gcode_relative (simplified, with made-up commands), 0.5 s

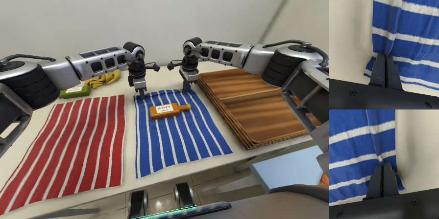R 562 -190 14, 0 0 -100, 100 9 0, 2. L 543 36 14, 0 0 -100, -100 -9 -1, 2. Base. Head -9 49. Camera 117 -12 383, 65 -10 -75, -15 -99 0

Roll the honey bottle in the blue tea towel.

T1 G91 G1 X-16.1 Y-2.2 Z29.9 A0.1 B0.5 C0.0 S3.5
T2 G91 G1 X-16.9 Y-1.5 Z30.9 A-0.4 B0.5 C0.0 S0.0
